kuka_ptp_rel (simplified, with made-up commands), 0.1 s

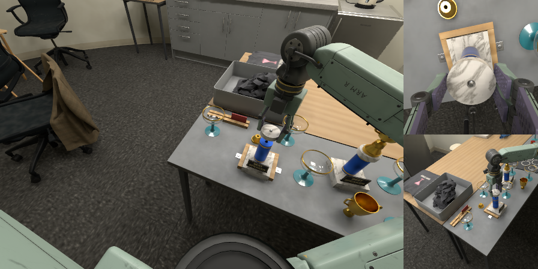R joints 57 103 -74 111 -72 100 69, 662 3 944, 0 -1 -100, -21 -98 1, 56. Torso joints 610. Base. Camera 227 34 1338, 61 29 -74, 43 -90 0

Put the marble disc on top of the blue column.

PTP_REL {A1 0.10, A2 -0.62, A3 -0.88, A4 0.58, A5 -0.87, A6 -0.67, A7 0.15}
GRIP(46.6)
